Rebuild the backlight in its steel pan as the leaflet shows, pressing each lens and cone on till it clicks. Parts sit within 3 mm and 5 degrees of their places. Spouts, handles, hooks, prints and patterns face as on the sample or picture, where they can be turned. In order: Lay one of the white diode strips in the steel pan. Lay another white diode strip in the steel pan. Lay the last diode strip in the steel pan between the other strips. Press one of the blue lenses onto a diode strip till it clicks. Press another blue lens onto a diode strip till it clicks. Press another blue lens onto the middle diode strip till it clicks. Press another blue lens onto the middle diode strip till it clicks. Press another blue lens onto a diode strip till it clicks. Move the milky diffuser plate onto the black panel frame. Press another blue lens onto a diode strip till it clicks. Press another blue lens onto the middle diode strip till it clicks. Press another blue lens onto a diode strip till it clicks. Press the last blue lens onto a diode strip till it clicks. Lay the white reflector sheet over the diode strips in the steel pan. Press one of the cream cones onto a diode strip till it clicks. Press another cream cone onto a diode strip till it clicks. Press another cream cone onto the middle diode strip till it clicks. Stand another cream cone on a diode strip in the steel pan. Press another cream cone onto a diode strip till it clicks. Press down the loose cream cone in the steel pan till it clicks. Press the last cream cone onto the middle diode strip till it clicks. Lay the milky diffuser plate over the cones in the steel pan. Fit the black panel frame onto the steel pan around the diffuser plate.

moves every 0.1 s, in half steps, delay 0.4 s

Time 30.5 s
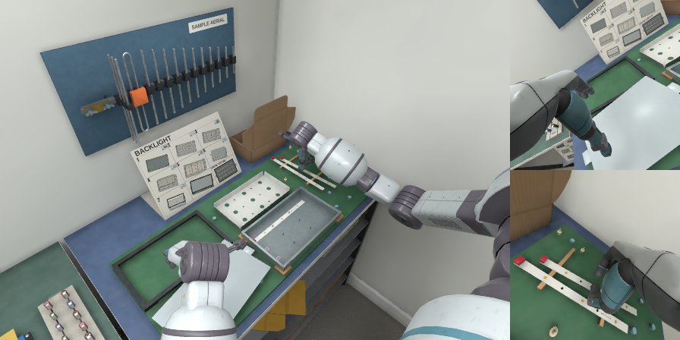C541 R561724514496600496565506575007t524539634i527578635m509554593e633693426 L459695362500600500571500430119t521514652i530370654m506370654e483687238

R501524496
R500520498
hold
hold
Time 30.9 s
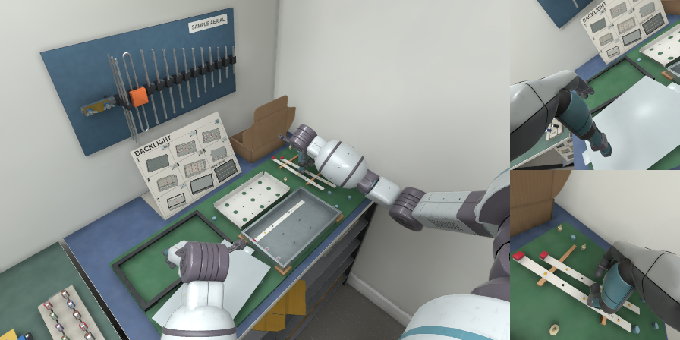C541 R561727513496600496565506576007t524539634i527578635m509554593e634695424 L459695362500600500571500430119t521514652i530370654m506370654e483687238

R500502500t500499500i500498500
Rt500502500i500495500
Rt500503500i500495500
Rt500504500i501495500
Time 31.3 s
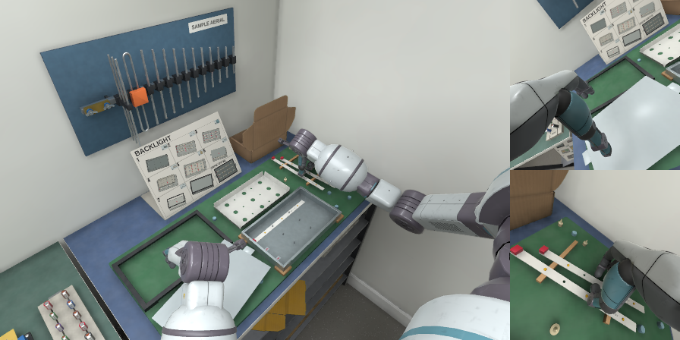C541 R561731512496600496565506576007t524539633i527578635m509554593e634696423 L459695362500600500571500430119t521514652i530370654m506370654e483687238

Rt500501500i501495500
Rt500501499i500498499
Rt500502498i500497498m500500497
Ri500498498m500499496
R498498500t501505499i501496499m500500496
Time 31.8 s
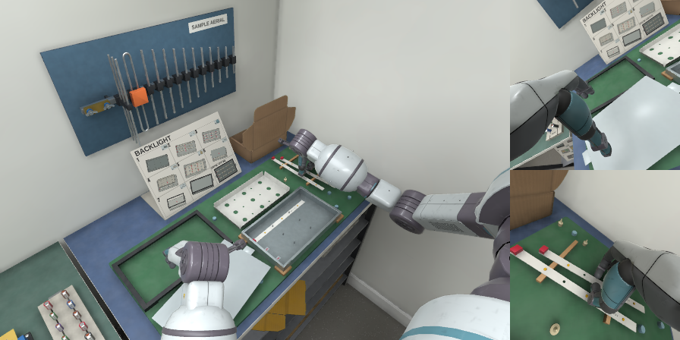C541 R561731512496600496565506575002t524541634i527573636m509554593e634696423 L459695362500600500571500430119t521514652i530370654m506370654e483687238

R498488500m500500496
R500476500m500500496
R501468502i500497498m500500496
R500468500
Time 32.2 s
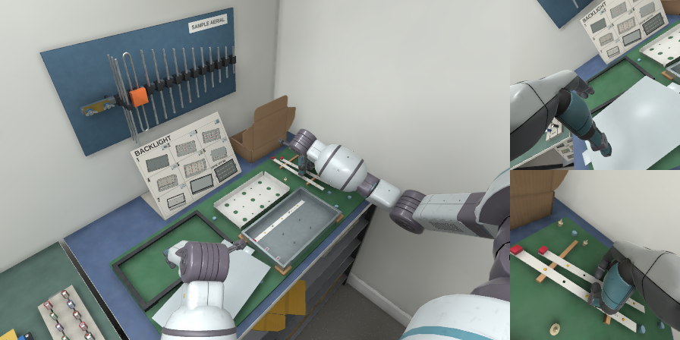C541 R561731512496600496565506575001t524541633i527571635m509554590e634696423 L459695362500600500571500430119t521514652i530370654m506370654e483687238

R500482500t500503498m500501497
R500494500
hold
hold
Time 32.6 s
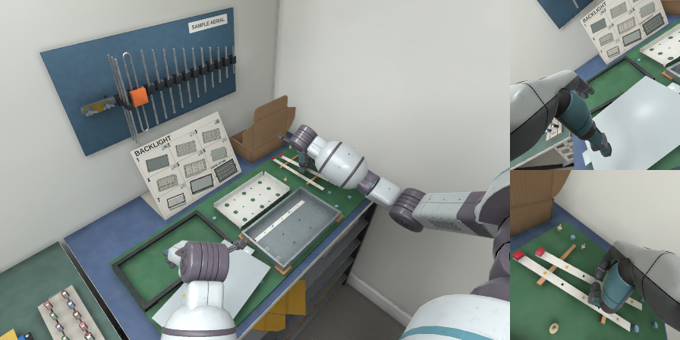C541 R561725513496600496565505575000t524542634i527570635m509554585e634695424 L459695362500600500571500430119t521514652i530370654m506370654e483687238

R498488491500494500500e511496505
R496476476498488500500
R494478455498480501500
R491490436495472503500
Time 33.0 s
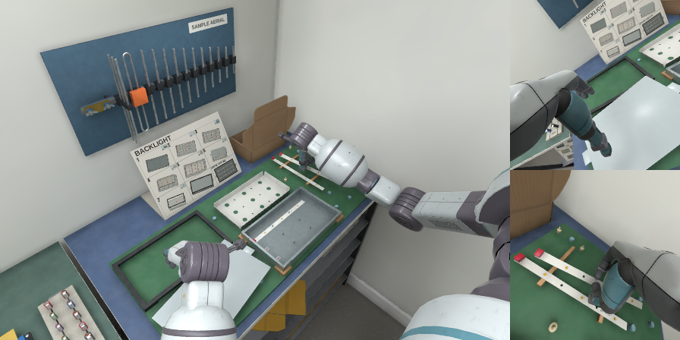C541 R561724512496600496565506575000t524542633i527570634m509555582e634694425 L459695362500600500571500430119t521514652i530370654m506370654e483687238

R488496425495466505500
R486496422493464504500
R486500422493464502500t501504498i500499500e543512484
R484500422493464502500
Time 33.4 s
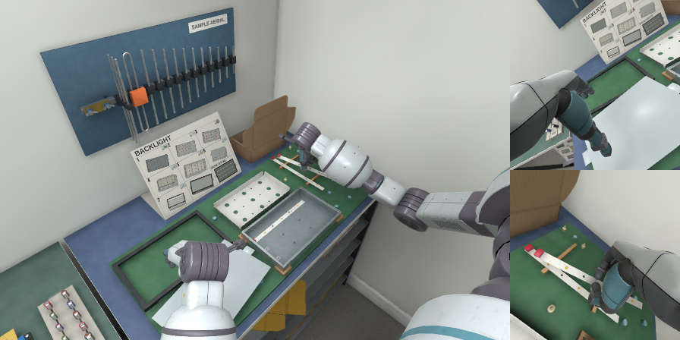C541 R560720505497600494556507583000t524542633i527570634m509555582e637695424 L459695362500600500571500430119t521514652i530370654m506370654e483687238

R484500422491464502500
R484500422491462502500
R484500422491462502500
R484500422491464502500
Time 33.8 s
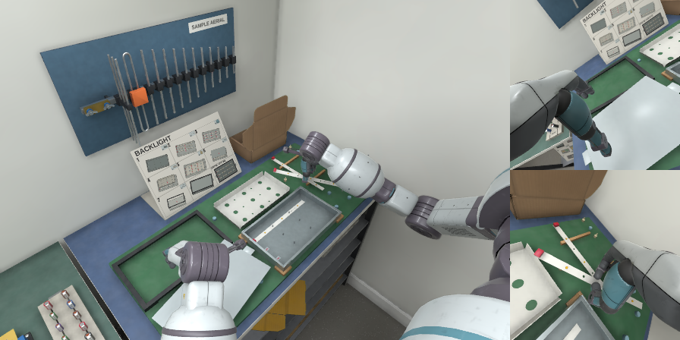C541 R557720488497599490532511594000t524542633i527570635m509555582e647699420 L459695362500600500571500430119t521514652i530370654m506370654e483687238

R484500422492464500500
R484500422492464500500e522500495
R484500422492464500500
R484500422492464500500
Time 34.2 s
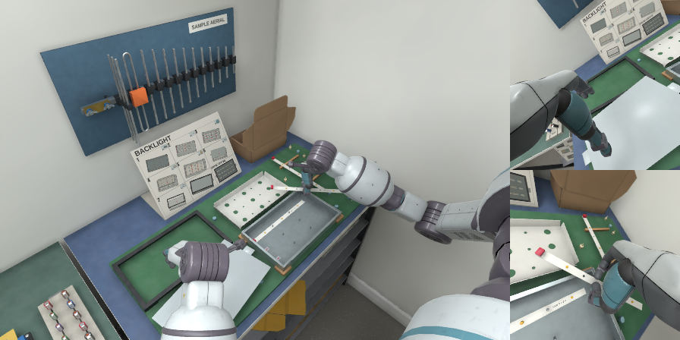C541 R553720471500599484504516599000t524542633i527570635m509555582e654701416 L459695362500600500571500430119t521514652i530370654m506370654e483687238

R484500422492462498500
R484500422492462498500
R482500421492464498500
R482502421492466498500
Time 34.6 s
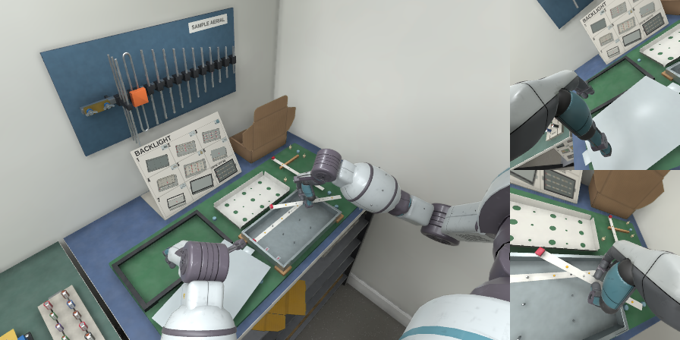C541 R550720453505598480478521595000t524542633i527570635m509555582e658702415 L459695362500600500571500430119t521514652i530370654m506370654e483687238

R485504428492468498500
R487510437494470499500
R489516454496478499500
R495520472496488499500
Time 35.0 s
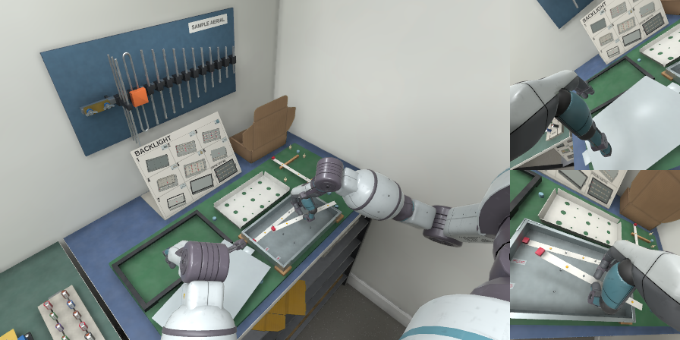C541 R547720436513597478453525585000t524542633i527570635m509555582e659702413 L459695362500600500571500430119t521514652i530370654m506370654e483687238

R499514487496494499500
R499506496498498500500
hold
hold
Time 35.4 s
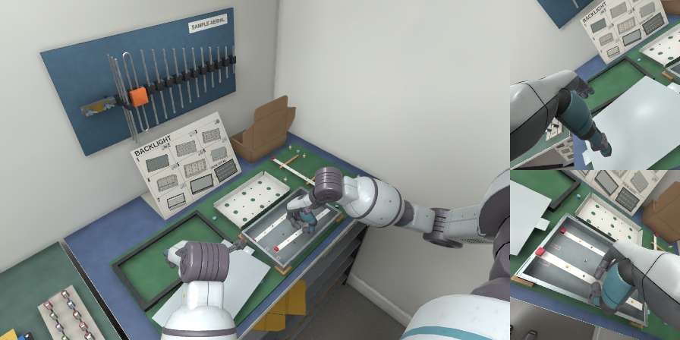C541 R545722424519596479438528573000t524542633i527570635m509555582e659703412 L459695362500600500571500430119t521514652i530370654m506370654e483687238

R499500506502498499500
R496504509505498495500
R494516509505498495500
R497526505
R499526504
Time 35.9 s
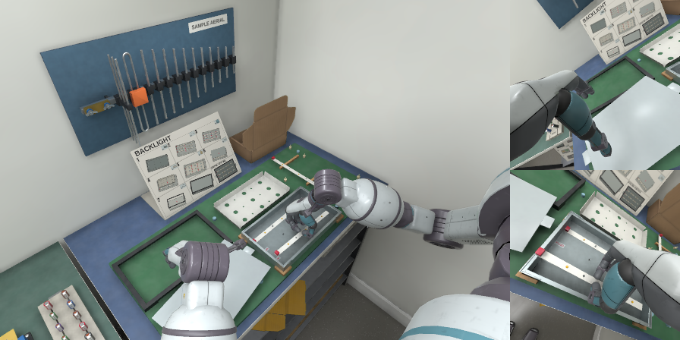C541 R545724423520596478437530572000t524542633i527570635m509555582e659704411 L459695362500600500571500430119t521514652i530370654m506370654e483687238

R500524500
R500522498
R500516498t501503498i500499500
R500508500t500501499
